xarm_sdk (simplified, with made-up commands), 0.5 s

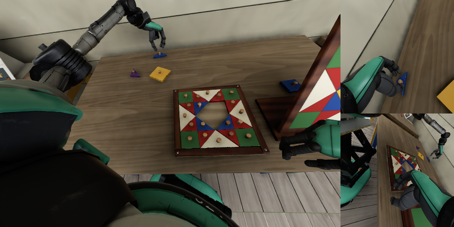R 335 -176 86, 0 0 -100, 4 100 0, 28, tips 15 25 124, 24 68 125, 6 68 125, -10 40 66, -21 39 60. L 674 439 67, 0 -2 -100, -95 30 0, 29, tips 15 -25 124, 24 -68 125, 6 -68 125, -10 -40 66, -22 -39 60. Base. Head 30 48. Camera 158 39 401, 41 33 -85, 48 -87 -11
right.set_servo_cartesian([335.4, -175.9, 86.1, 179.8, -0.1, 177.8])
right.set_gripper_position(250)
right.move_thumb(15.1, 24.8, 124.3)
right.move_index(24.1, 67.8, 124.9)
right.move_middle(6.2, 68.3, 124.9)
right.move_ring(-10.0, 40.4, 66.4)
right.move_little(-21.0, 39.4, 59.6)
left.set_servo_cartesian([673.7, 438.7, 66.8, -180.0, -0.9, -107.6])
left.set_gripper_position(253)
left.move_thumb(15.1, -24.8, 124.2)
left.move_index(23.5, -68.4, 125.4)
left.move_middle(6.3, -68.4, 125.1)
left.move_ring(-10.1, -40.2, 66.2)
left.move_little(-21.5, -38.8, 59.6)
base.move(0.0, 0.0, 0.0)
head.move(29.6, 47.6)

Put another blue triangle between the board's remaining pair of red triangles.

right.set_servo_cartesian([335.4, -176.0, 86.1, 179.8, -0.2, 177.8])
right.move_thumb(14.8, 24.9, 124.3)
right.move_middle(6.2, 69.1, 124.9)
right.move_ring(-10.1, 40.4, 65.9)
right.move_little(-21.6, 39.1, 59.0)
left.set_servo_cartesian([687.1, 452.9, 51.1, -179.8, -0.3, -104.2])
left.set_gripper_position(251)
left.move_thumb(15.1, -24.2, 124.2)
left.move_index(23.5, -68.8, 125.5)
left.move_middle(6.3, -68.9, 125.2)
left.move_ring(-10.2, -40.3, 65.8)
left.move_little(-21.3, -38.7, 59.6)
